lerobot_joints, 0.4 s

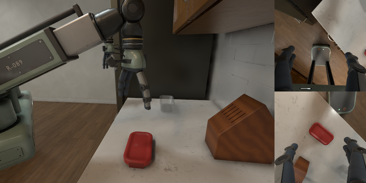R joints 33 113 83 0 -113 -121, 436 -423 226, -1 0 -100, 4 100 0, 122, tips 0 -70 147, 12 70 148, -12 70 148. L joints -13 113 179 0 -113 103, 588 43 262, 0 0 -100, 0 -100 0, 126, tips 0 75 145, 12 -74 147, -12 -74 147. Torso joints 678. Camera 197 -762 376, 57 76 -30, 80 -60 -2
{"right_j1.pos": 33.2, "right_j2.pos": 113.0, "right_j3.pos": 83.3, "right_j4.pos": -0.1, "right_j5.pos": -113.5, "right_j6.pos": -120.9, "right_grip.pos": 97, "right_thumb_x.pos": 0.0, "right_thumb_y.pos": -69.6, "right_thumb_z.pos": 147.2, "right_index_x.pos": 11.5, "right_index_y.pos": 70.0, "right_index_z.pos": 148.0, "right_middle_x.pos": -11.5, "right_middle_y.pos": 70.0, "right_middle_z.pos": 148.0, "left_j1.pos": -13.2, "left_j2.pos": 112.8, "left_j3.pos": 179.3, "left_j4.pos": 0.0, "left_j5.pos": -112.8, "left_j6.pos": 103.2, "left_grip.pos": 100, "left_thumb_x.pos": 0.0, "left_thumb_y.pos": 75.2, "left_thumb_z.pos": 145.4, "left_index_x.pos": 11.5, "left_index_y.pos": -74.1, "left_index_z.pos": 146.5, "left_middle_x.pos": -11.5, "left_middle_y.pos": -74.1, "left_middle_z.pos": 146.5, "t1.pos": 678.0}

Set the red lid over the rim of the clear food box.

{"right_j1.pos": 33.5, "right_j2.pos": 108.9, "right_j3.pos": 96.6, "right_j4.pos": -0.4, "right_j5.pos": -114.6, "right_j6.pos": -96.7, "right_grip.pos": 87, "right_thumb_x.pos": 0.0, "right_thumb_y.pos": -59.0, "right_thumb_z.pos": 149.7, "right_index_x.pos": 11.5, "right_index_y.pos": 61.8, "right_index_z.pos": 150.2, "right_middle_x.pos": -11.5, "right_middle_y.pos": 61.8, "right_middle_z.pos": 150.2, "left_j1.pos": -13.2, "left_j2.pos": 112.8, "left_j3.pos": 179.2, "left_j4.pos": 0.0, "left_j5.pos": -112.8, "left_j6.pos": 103.2, "left_grip.pos": 100, "left_thumb_x.pos": 0.0, "left_thumb_y.pos": 75.2, "left_thumb_z.pos": 145.4, "left_index_x.pos": 11.5, "left_index_y.pos": -74.1, "left_index_z.pos": 146.5, "left_middle_x.pos": -11.5, "left_middle_y.pos": -74.1, "left_middle_z.pos": 146.5, "t1.pos": 678.0}
